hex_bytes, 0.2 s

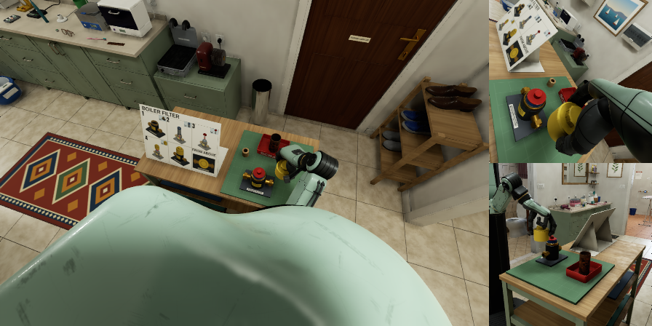R 172 732 385, 0 100 0, -31 0 95, 69, tips 19 11 149, 31 98 150, 8 99 150, -13 51 68. Camera 1800, 0 87 49, 100 0 0

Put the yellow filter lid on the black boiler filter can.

9988D37E48007E9636897800800800800800800800800800800800800
